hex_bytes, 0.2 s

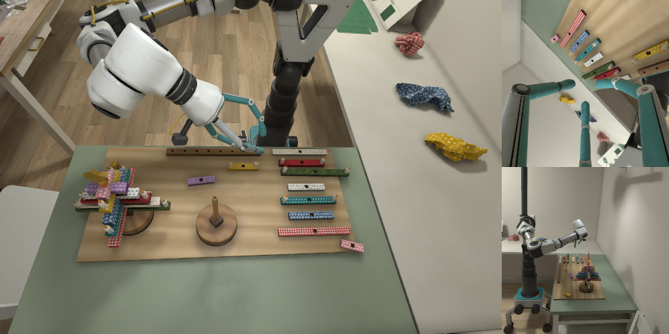R 56 469 348, 70 72 2, -27 23 94, 39, tips 0 -26 200, 22 13 199, -23 13 199. Base. Camera 740, 8 85 51, 100 -9 0

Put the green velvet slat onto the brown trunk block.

62E79F93373081C833C76800800800800800800800800800800800800
